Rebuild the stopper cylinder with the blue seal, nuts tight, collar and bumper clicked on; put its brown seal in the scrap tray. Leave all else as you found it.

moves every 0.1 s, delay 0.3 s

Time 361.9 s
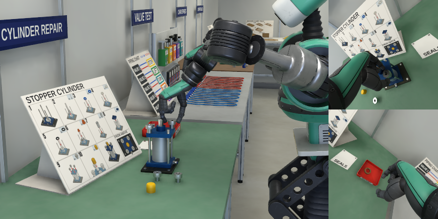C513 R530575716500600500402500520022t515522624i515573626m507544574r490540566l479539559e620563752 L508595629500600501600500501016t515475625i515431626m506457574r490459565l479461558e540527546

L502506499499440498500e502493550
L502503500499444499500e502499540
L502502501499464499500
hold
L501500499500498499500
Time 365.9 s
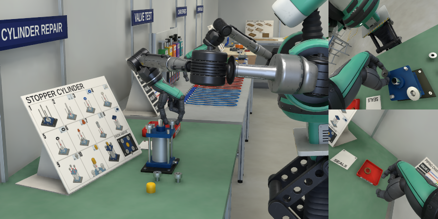C513 R530576716500600500402500520022t515522624i515573626m507544574r490540566l479539559e620563752 L508597630500600501400500499011t515471624i516436625m507455563r490457556l478458551e531545567

L500498499500489500500t500501500i500499500l500500499
L500497499500473500500t500502500
L500495499500454500500t501502500i500499500e507496458
L500496498500442500500t501502500i500498500e512494446
L500496498501439500500t500503500i500498499e517493443
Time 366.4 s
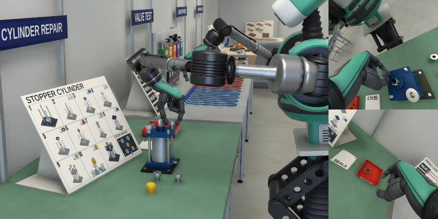C513 R530576716500600500402500520022t515522624i515573626m507544574r490540566l479539559e620563752 L508597630500600500400500492011t514472624i515435625m507455563r490457556l478458551e531545566

L500498499501439500500t500502500e521493446
L500499499501439500500i500499500
L500499500502444500500e522482464
L501499500502452501500e520475476
L501499500501457501500l501500501
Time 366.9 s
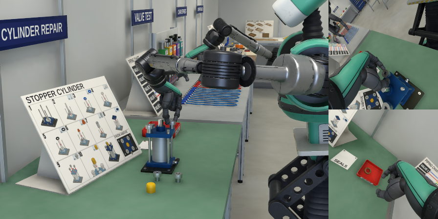C513 R530576716500600500402500520022t515522624i515573626m507544574r490540566l479539559e620563752 L508595629500600498452499412017t515475624i515432625m507455563r490457556l478458550e538542541

L501500500501459500500m500501505r500500503l501502503
L500499500501460501500m500500506r500502506l501503504e509471502
L501500500500461501500m500500506r500504505l500501504
L501499500500459500500m500500502r500502505l500501502e500476517
L500500500500456500500m500500502r500501505l500500502
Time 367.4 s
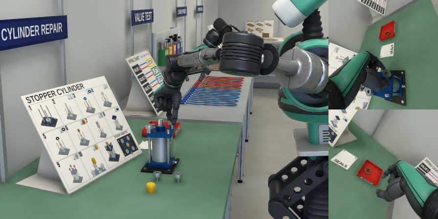C513 R530575716500600500402500520022t515522624i515573626m507544574r490540566l479539559e620563752 L508595629500600500538499408017t515475624i515432625m507456564r490457557l478458551e547531530

L500500500500452501500m500500502r500499503e491482531
L500500500500447501500r500500502l501500502
L500500501500442500500m499500502e487484554
L501501501499440500500m499500502l500500502
L502500501499439500500l500500502e490495559
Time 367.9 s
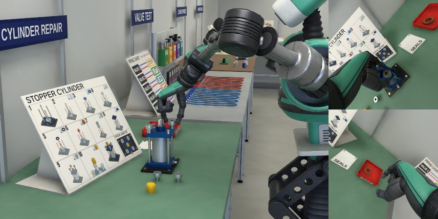C513 R530575716500600500402500520022t515522624i515573626m507544574r490540566l479539559e620563752 L508596629501600500593500462017t515475624i515432625m507456570r490460565l478460556e546520539

L502501501499439499500m500500502
L502504500499439499500i499498500
L502506499499439499500e492517541
L502505500499445499500e495515532
L502503501500467499500
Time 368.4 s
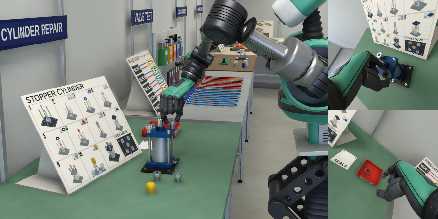C513 R530576717500600500402500520022t515522624i515573626m507544574r490540566l479539559e620563752 L508595629499600501576500565016t515475624i516433625m506456573r490460566l479461559e540516567

hold
hold
hold
Lt500497500i500503500
L500499500500503500500t500496500i500505500
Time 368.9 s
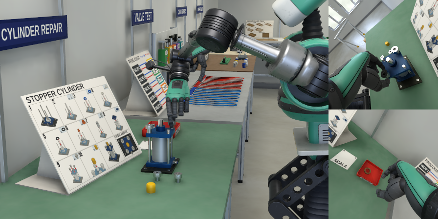C513 R530576716500600500402500520022t515522624i515573626m507544574r490540566l479539559e620563752 L508598629500600500512500599017t515475624i515431625m506456574r490460566l479461559e537522580

L500499500500507500500t500496500
L500500500500515500500t500496500i500505500
L500500499500533500500t500501500i500505500
L499499499500550500500t501495499i501506499e505486473
L499499499500558500500t501488497i502511496m500500497r500500497l500500498
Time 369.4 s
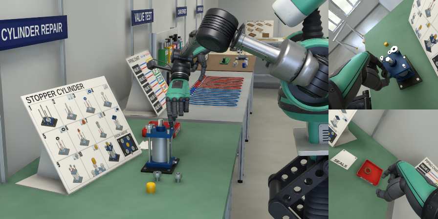C513 R530576716500600500402500520022t515522624i515573626m507544574r490540566l479539559e620563752 L508597629500600500517500599012t515473624i515435625m506456574r490460566l479461559e537521579

L500499499500560500500t501482495i503516494e508490456
L499499500500560501500m500500497r500500497l501500497
L499499500500560501500t500482495i502516495m500500497r500500497e511502446
L500498500500560500500m500500497r500500497l501499498
L500498500500559500500m500500497r500500497l500499498e515513448
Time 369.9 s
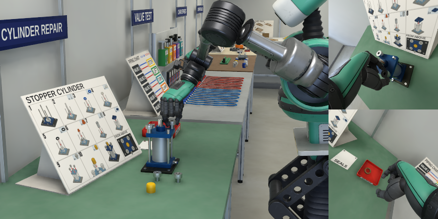C513 R530575716500600500402500520022t515522624i515573626m507544574r490540566l479539559e620563752 L508598629501600500586499550010t516472624i516437625m506456572r490460564l478461558e540516564

L500499499501552500500i503517494m500500497r500500497l500500498
L500499500501544500500t501484495m500500497l500500498
L500499500500540500500m500500497r500499498l500499498
L500498500500538500500
L500498500501537499500t500485495m500500497r500499498l500499498e496528489
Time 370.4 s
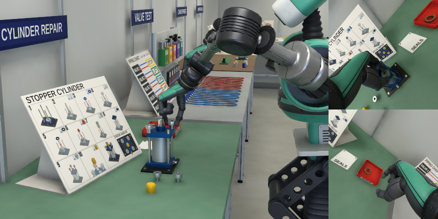C513 R530576716500600500402500520022t515522624i515573626m507544574r490540566l479539559e620563752 L508598629500600499585500448009t516470624i515436626m506456568r490460560l479460554e547521538

L501499500501538499500
L501499500500540499500t500487496i503517495m500499498r499499499
L501499500500543499500t501485495i503518494
L501499500500546499500r499498499
L501499500500552499500e480516531
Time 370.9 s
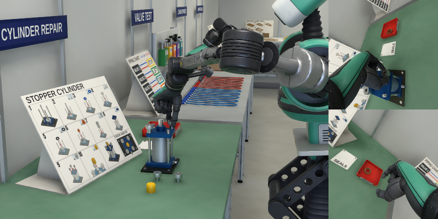C513 R530575716500600500402500520022t515522624i515573626m507544574r490540566l479539559e620563752 L508597629499600500530500405009t515470624i515436626m506456563r491459557l478459551e546532530

L502498500500558500500
L502498500500561500500
L502498500500561500500e482505556
L502498500499560500500t501488497i503516495
L502498500499555500500t501486496i503518494e493498551
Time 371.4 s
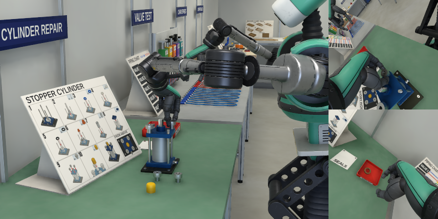C513 R530576716500600500402500520022t515522624i515573626m507544574r490540566l479539559e620563752 L508598630500600500444500417009t515469624i515436626m506455562r490457556l478459551e537543543

L501498500499533500500t501485496
L501498499499512500500t501484495
hold
hold
L500498499499493501500t501488497i502512497
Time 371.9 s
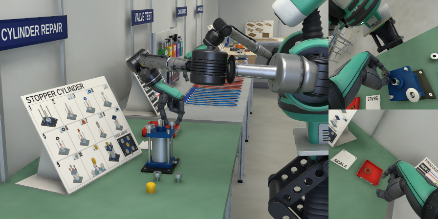C513 R530576716500600500402500520022t515522624i515573626m507544574r490540566l479539559e620563752 L508597630501600501400501498010t515471624i515437625m506455562r490457556l478459551e531545567

L500497499499484501500t500497499i500504499
L500495498500467500500t501501500i500499500e503497471
L500494498501451500500t501502500e507495455
L500495498501443500500t501502500i500498500e513495445
L500497499501441500500t500503500i500498500e517495446
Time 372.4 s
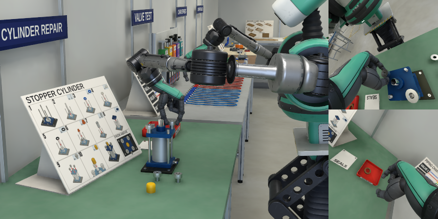C513 R530576716500600500402500520022t515522624i515573626m507544574r490540566l479539559e620563752 L508597630500600499401500489011t514471624i515436626m506455562r490457556l478459551e531545566

L500499499501441500500i500498499
L500499499501442500500i500498499e523486456
L500499499501448501500
L500499500501454501500e518478479
L501500500501457500500m500501502r500501501l500501501e515471490
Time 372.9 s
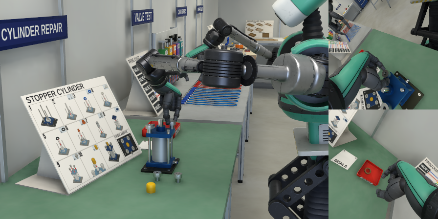C513 R530575716500600500402500520022t515522624i515573626m507544574r490540566l479539559e620563752 L508596629500600499455499411016t515475624i515433626m506455562r490457556l478459551e538542540

L501500499501459500500m500501505r500502504l500500503
L500499499501462501500m500502507r500501504l500501503
L501500500500462501500m500501507r500501507l501502506e500494504
L501501500499458500500m500502504e491512506
L499501500500454500500m500501503r500501505l500500503e486514513
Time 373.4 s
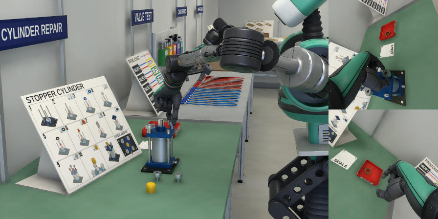C513 R530575716500600500402500520022t515522624i515573626m507544574r490540566l479539559e620563752 L508596629501600500539500408017t515475624i515431625m506456564r490458557l478459552e547529531

L499500500500449501500m500500502r500500502l500500502
L500500501500445500500r500500502
L501499501500442500500m500499502
L501500501499441500500l501500501e484489557
L501501501498441500500e488490559
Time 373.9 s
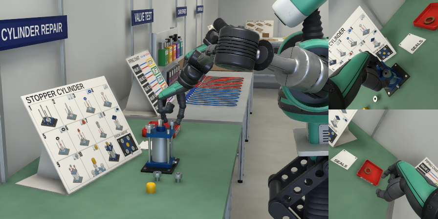C513 R530576716500600500402500520022t515522624i515573626m507544574r490540566l479539559e620563752 L508596629501600500593499464016t515475624i515431625m506458572r490460565l478461558e543529537

L501502500498441500500m500499501e491498555
L502505499499442499500i499498501e498493552
L501506499499443499500i499497501e503490547
L501502500499458500500e502497531
hold
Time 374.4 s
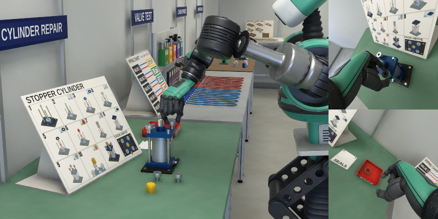C513 R530576717500600500402500520022t515522624i515573626m507544574r490540566l479539559e620563752 L508596629499600501576500565015t515475624i516434624m507457574r490460566l479461560e536525564

L501500500500496499500
hold
hold
L500500500500502500500t500496500i500504500
L500500500500503500500t500495500i500506500
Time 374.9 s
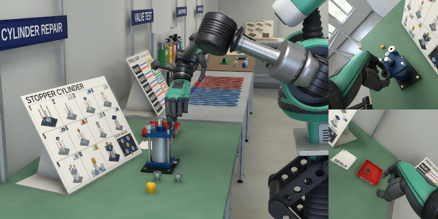C513 R530576716500600500402500520022t515522624i515573626m507544574r490540566l479539559e620563752 L508598629500600500527500596017t515475624i515431625m507456574r490460566l479461560e536524577

L500500499500507500500
L500499499500514500500t500501500i500506500
L500499499500531500500t501495499i501505499e504489483
L500500499500546500500t501488497i502510497m500500497r500500497l500500498
L499499500500553500500t502482495i503515494
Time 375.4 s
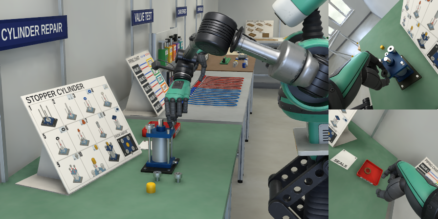C513 R530576716500600500402500520022t515522624i515573626m507544574r490540566l479539559e620563752 L508598629500600500532500595012t515473625i515435626m507456574r490460566l479461560e536524576

L499499500500555500500t501482495m500500497r500500497l501500497e508493456
L499499500500555500500t501482495i503517495m500500497r500500497l501499497
L499499500500555500500i502516495m500500497e512503449
L499499500501555500500m500500497r500500497l500500498
L500499500501554500500m500500497r500500497l500500498e515513452
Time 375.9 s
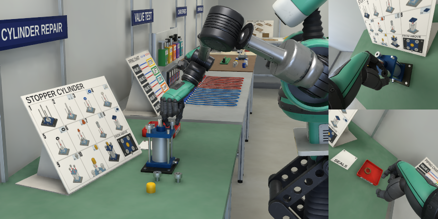C513 R530575716500600500402500520022t515522624i515573626m507544574r490540566l479539559e620563752 L508598629501600500591500543009t516471624i516437625m507456571r490460563l479461557e539519560

L501499500501549500500
L501499500500544500500i503517494m500500497r500499497l500499498
L501499500500542500500
L501499501501540499500t499485495m500500497r500499498l500499498
L501499501501538499500e497525491
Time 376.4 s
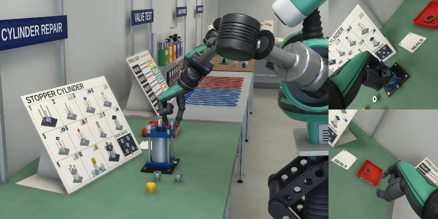C513 R530575716500600500402500520022t515522624i515573626m507544574r490540566l479539559e620563752 L508598629500600500585500448009t516470624i515436626m507456567r490460559l479460554e546524536

L502499501501539499500e491537495
L501499500500543499500t499487496i503516495m500499499r500499499l500499499e488545502
L501499500500547499500i503517494
L502499500500551500500t498487496r500499499
L502498500500549500500t497485495i503520493r499499499
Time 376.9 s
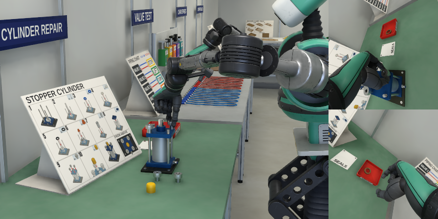C513 R530575716500600500402500520022t515522624i515573626m507544574r490540566l479539559e620563752 L508598629500600500528500404009t516470624i515436626m507456563r490459557l478459551e546536530

L502499500501531500500
Li503519494
L501498499500502500500
hold
hold
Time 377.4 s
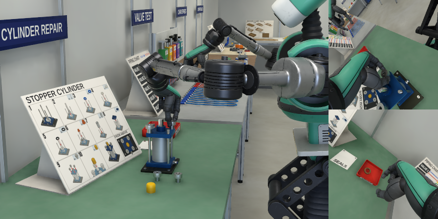C513 R530576716500600500402500520022t515522624i515573626m507544574r490540566l479539559e620563752 L508598630500600500454500411009t518470624i515436625m507455563r490457556l478458551e538548540

L501499500499512500500t496483495i504520493
L502499500499521500500t496482494i504521492
L501499500500516500500t495482494i504522492
L500499500500507501500i503521492
hold
